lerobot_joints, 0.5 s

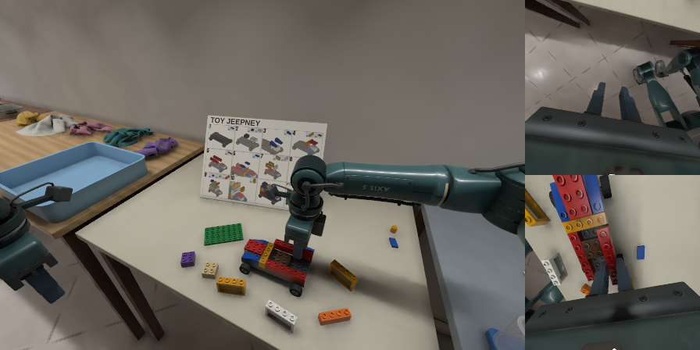R joints 89 35 -95 103 -92 85 7, 443 -122 70, -1 0 -100, 88 -48 0, 14. L joints 114 80 -107 127 97 -93 14, 340 326 149, 0 0 -100, -53 -85 0, 26. Torso joints 289. Base. Camera 119 -8 489, 84 -7 -53, -8 -100 0
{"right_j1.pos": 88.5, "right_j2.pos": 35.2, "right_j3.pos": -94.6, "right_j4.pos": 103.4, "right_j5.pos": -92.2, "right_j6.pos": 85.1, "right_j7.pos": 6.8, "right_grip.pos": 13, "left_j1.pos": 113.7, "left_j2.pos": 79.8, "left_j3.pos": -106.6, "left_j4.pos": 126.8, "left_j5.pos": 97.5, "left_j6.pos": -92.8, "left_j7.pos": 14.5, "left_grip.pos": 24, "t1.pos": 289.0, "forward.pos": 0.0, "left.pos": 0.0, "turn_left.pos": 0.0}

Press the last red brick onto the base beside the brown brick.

{"right_j1.pos": 87.1, "right_j2.pos": 35.1, "right_j3.pos": -95.4, "right_j4.pos": 103.0, "right_j5.pos": -93.7, "right_j6.pos": 83.8, "right_j7.pos": 6.8, "right_grip.pos": 0, "left_j1.pos": 113.7, "left_j2.pos": 79.8, "left_j3.pos": -106.6, "left_j4.pos": 126.8, "left_j5.pos": 97.5, "left_j6.pos": -92.8, "left_j7.pos": 14.5, "left_grip.pos": 24, "t1.pos": 289.0, "forward.pos": 0.0, "left.pos": 0.0, "turn_left.pos": 0.0}
